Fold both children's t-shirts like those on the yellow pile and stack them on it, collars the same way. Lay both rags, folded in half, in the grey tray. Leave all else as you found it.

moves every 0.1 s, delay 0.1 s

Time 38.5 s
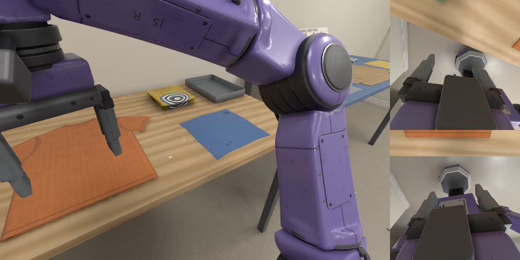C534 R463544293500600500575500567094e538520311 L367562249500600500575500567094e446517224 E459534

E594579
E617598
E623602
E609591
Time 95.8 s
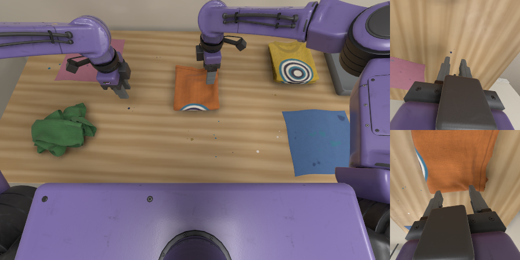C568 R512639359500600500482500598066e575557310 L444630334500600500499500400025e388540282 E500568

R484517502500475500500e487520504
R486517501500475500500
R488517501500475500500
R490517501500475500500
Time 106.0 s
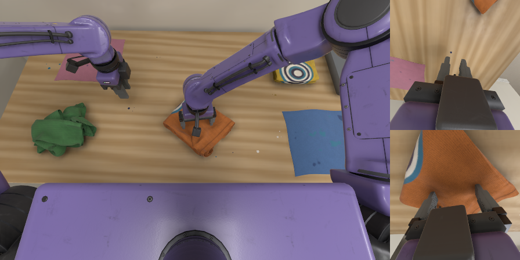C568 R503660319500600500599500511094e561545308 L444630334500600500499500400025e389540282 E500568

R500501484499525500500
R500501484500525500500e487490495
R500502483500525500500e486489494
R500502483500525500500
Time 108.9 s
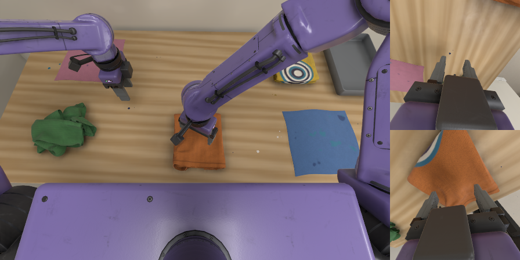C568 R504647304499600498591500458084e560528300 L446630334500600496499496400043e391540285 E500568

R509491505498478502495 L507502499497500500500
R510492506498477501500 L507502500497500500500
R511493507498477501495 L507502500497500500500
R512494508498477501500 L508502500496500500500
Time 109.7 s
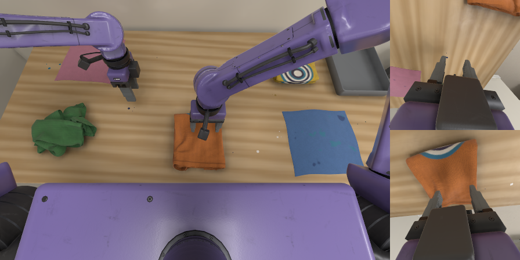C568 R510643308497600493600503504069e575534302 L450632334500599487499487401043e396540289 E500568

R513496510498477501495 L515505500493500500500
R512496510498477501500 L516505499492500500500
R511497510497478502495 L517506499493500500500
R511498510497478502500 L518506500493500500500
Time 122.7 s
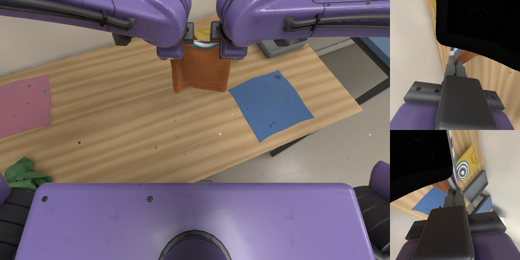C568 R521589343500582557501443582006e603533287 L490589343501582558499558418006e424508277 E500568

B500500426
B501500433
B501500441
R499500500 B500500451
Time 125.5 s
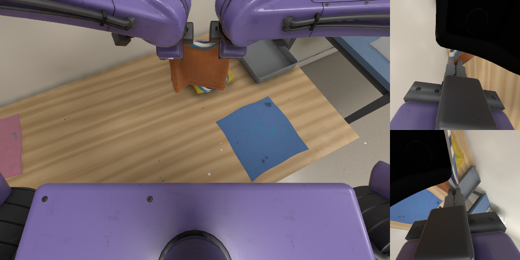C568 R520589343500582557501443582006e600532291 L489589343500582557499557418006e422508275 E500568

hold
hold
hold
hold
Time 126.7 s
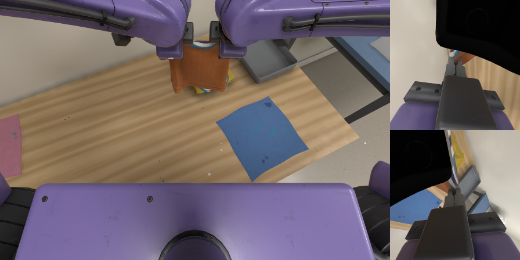C568 R520589343500582557501443582006e600532290 L489589342500582557499557418006e422508275 E500568

hold
hold
hold
hold
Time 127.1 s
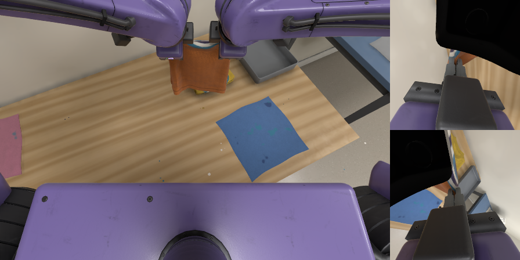C568 R520589343500582557501443582006e600532290 L489589342500582557499557418006e422508275 E500568

hold
hold
hold
hold
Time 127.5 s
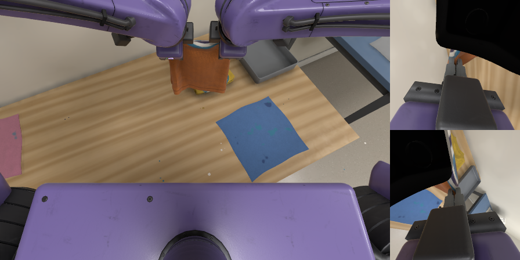C568 R520589343500582557501443582006e600532290 L489589342500582557499557418006e422508275 E500568

hold
hold
hold
hold
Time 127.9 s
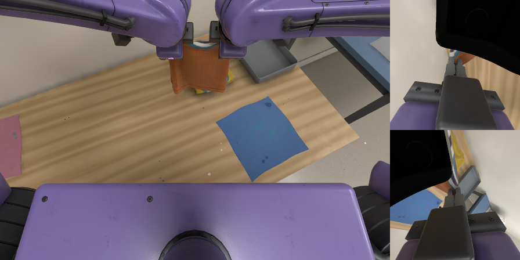C568 R520589343500582557501443582006e600532290 L489589342500582557499557418006e422508275 E500568

R501500514503497500500 L500501511502497500500
R501501528505494500500 L501501522505494500500
R502502541507492500500 L502502532507492501500
R503503545508491501500e506523509 L503502536508491501500
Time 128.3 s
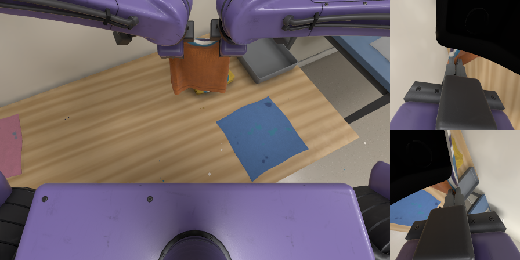C568 R520589346499581559499441581006e601534291 L489589345499581559501559419006e424508276 E500568

R502503546508491501500 L502503536508491501500
R501503545509490501500 L501503535509491500500e526505513
R500503544509490500500 L501503534509491500500e525507513
R500504544509490500500 L501504534509491500500
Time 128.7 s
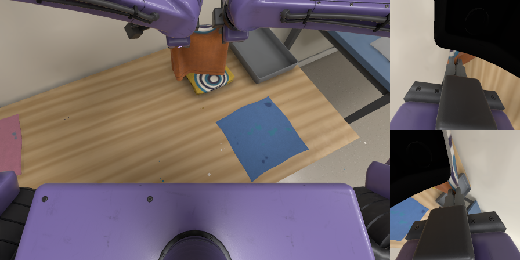C568 R521590362491575566491434575006e602542294 L490590358491575566509566426006e435509281 E500568

R500504545508491501500 L501505535508491501500
R500505546508491502500 L501505535508491502500
R499506547508491502500e496519510 L502505535507491502500
R498507547508490502500e494520511 L501506535507491502500
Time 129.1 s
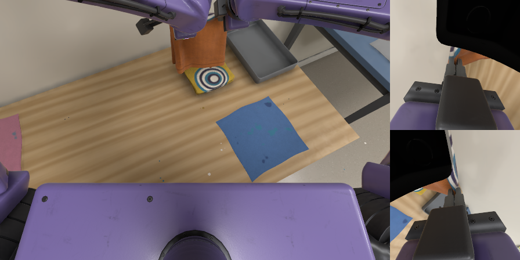C568 R521591377484569570485428568006e602547297 L490592369483569570516572433006e444512285 E500568

R497507547508490502500e493520511 L501507535507491502500
R496508545508490502500e491518511 L500508535508491502500
R496508542508490502500e491518510 L500508532508491502500
R496508537507491502500e491517509 L499508529507491502500
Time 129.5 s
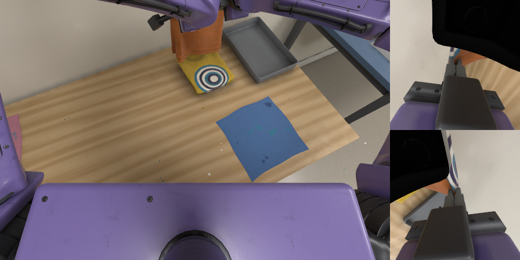C568 R520594392475563573480423560006e599553300 L490594380474563573520578440006e453518290 E500568

R495508533506492502500 L498508525506493502500
R495507529505494502500 L497508523505494501500
R494507526505495502500 L497508521504496501500
R495508523 L497508519503497501504e507518512
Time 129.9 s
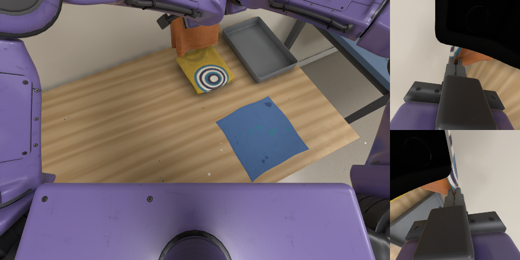C568 R518597402467558574477419553006e595557303 L490597389467558575523581447006e459525294 E500568

R495508520504497501500 L497508517503497501500e504517512
R495508516503497501500 L496508514503497501500e502516511
R496506511503498501500 L497506509503498501500e501512508
hold
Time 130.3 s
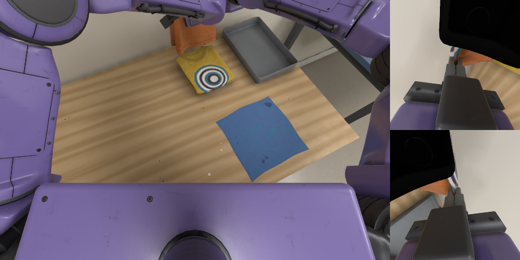C568 R517600409464555575476417550006e592560305 L489600394464555575524583450006e460530298 E500568

hold
hold
hold
hold
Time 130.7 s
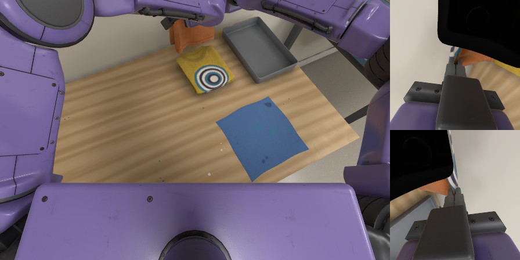C568 R516600410463554576476416549006e592560306 L489600395463554576524584451006e459531298 E500568

hold
hold
R500499499500500500504
hold
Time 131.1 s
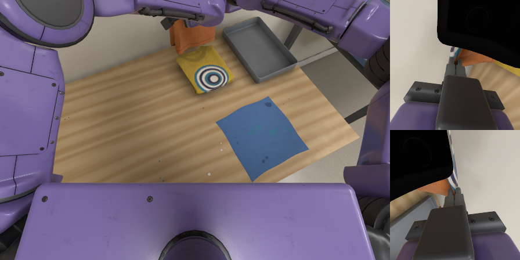C568 R516600410463554576476416549006e592560306 L489600395463554576524584451006e459531298 E500568

hold
hold
hold
hold
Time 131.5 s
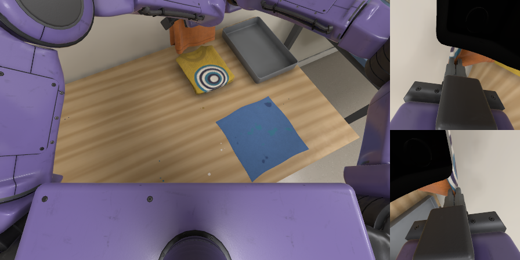C568 R516600410463554575476416549006e592560306 L489600395463554576524584451006e459531298 E500568

hold
hold
hold
hold
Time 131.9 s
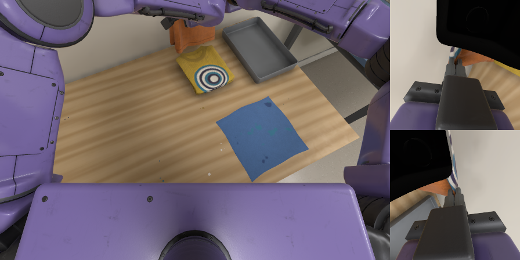C568 R516600410463554575476416549006e592560306 L489600395463554576524584451006e459531298 E500568

hold
hold
hold
R495502507501499500500 L495502507
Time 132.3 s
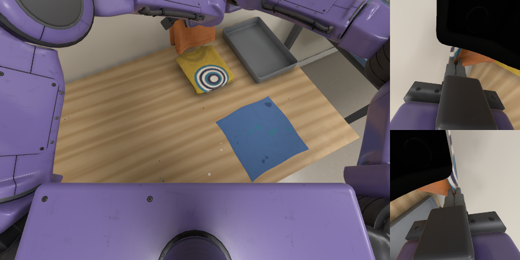C568 R516600410463554575476416549006e592560306 L489600395463554576524584451006e459531298 E500568

R491504514 L490504514501499500500
R489506517 L488506517
R490508515501500501500 L489508515
R493509510 L492508510501500501500
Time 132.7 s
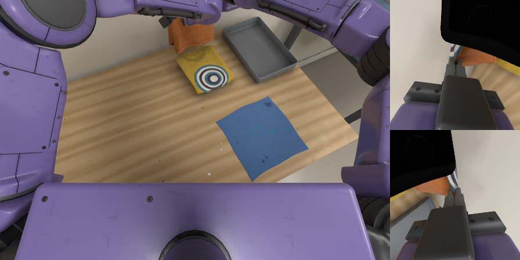C568 R514601413463554575476416548006e586561308 L486602399463554575524584452006e459534300 E500568

R496509504 L495509505
R500509499 L500509499
R502510493501500500500e507506498 L503511494
R506512488e514507496 L506512488e500502501
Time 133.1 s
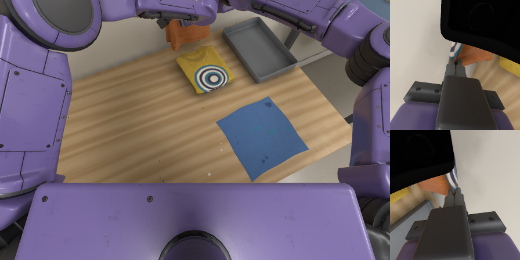C568 R512604415462553576477415548006e585563308 L484604401462553576523585452006e459535301 E500568

R508513483e519507493 L508513483e497502502
R510513480e522506492 L510512480501499500500e498500501
R510512478501499501500 L511513478e503499499
R511512477 L511513477e503499499
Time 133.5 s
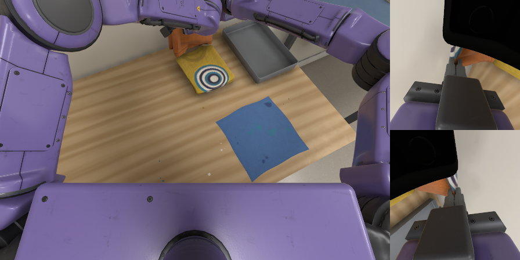C568 R515608411463553576477415547006e590565307 L487608396462553576523585452006e459536301 E500568

R512512477502500501500 L511513476502500501500e501501500
R512513476 L512513476e501502500
R512513475501500500500 L512513475e500503501
R512515475 L512514475e500505502
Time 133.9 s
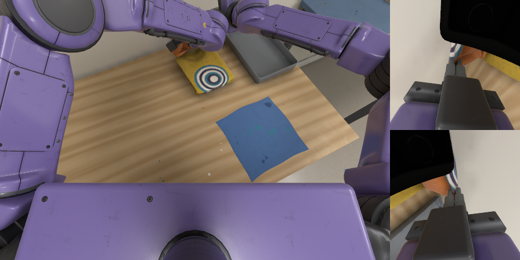C568 R519613402462551577477414546006e600569302 L491613388462551577523586454006e460536301 E500568

R513516474 L513516473e502505502
R513519473 L513518473e501509504
R514521472501500500500 L514521472e503513505
R514523472 L514523472501500501500e501519508
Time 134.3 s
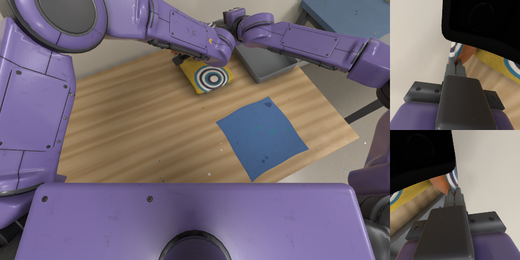C568 R523618394462551577477414546006e607572297 L495618380462551577523586454006e460539302 E500568

R513525473502500501500 L513524473e503521508
R512524475 L512524475502500501500e503521507
R511523478 L511523477e503522507
R510522480 L510522479e500522507
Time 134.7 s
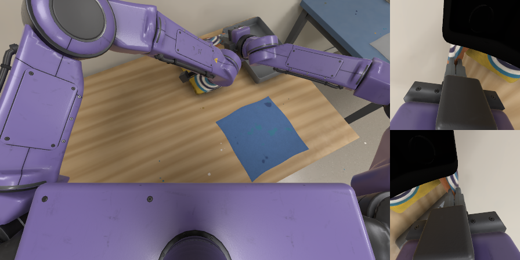C568 R527626385461550578478413545006e613578292 L499626371461550578522587455006e461545305 E500568

R509522481501500500500 L509522481501500500500e499523507
R509522482 L509522482e503522505
R509522482502500500500 L509522482501500500500e504525505
R510524480 L510524480502500501500e503530505
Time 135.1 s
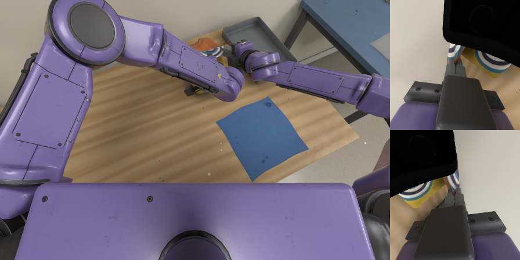C568 R530633379461549578478413544006e616582287 L502633365461549578522587456006e462553307 E500568

R509526478502499501500e510526478 L510526478e501535505
R509527478e509541470 L510527478e504533504
R508526481e505553462 L509525480502500500500e505531501
R508522485e501550464 L508522485e504527500
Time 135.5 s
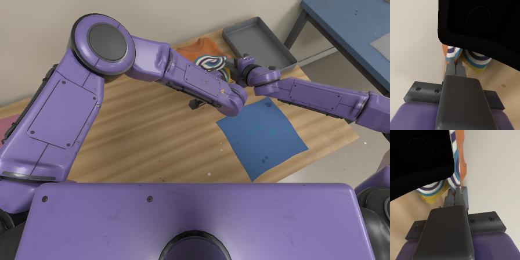C568 R533641372460548578479412543006e619593279 L506641358461548579521588457006e463563308 E500568

R508519489501501500500e498541469 L506519488e502524500
R506516492e497531476 L504516492e500521500
R504514494e496524481 L503513494e499518500
R503510496e496518486 L502510496e497516500
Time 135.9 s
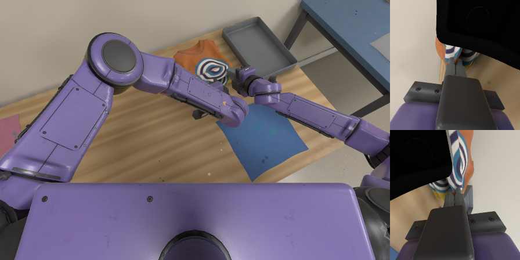C568 R535647369461547579479412542006e618604270 L508647354461547579521588458006e463570308 E500568

R502508497e497513489 L501507497e496514500
L500504498
hold
R500502499500500500500
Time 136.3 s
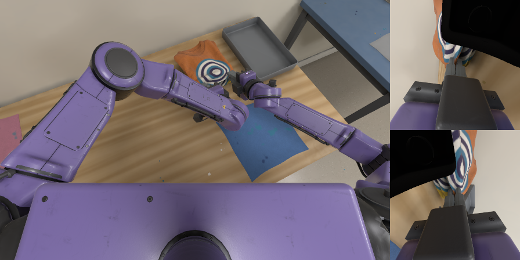C568 R536649368461547579479412542006e617608268 L508649354461546580521589459006e462574308 E500568

L500502500
R500501500
hold
hold
hold
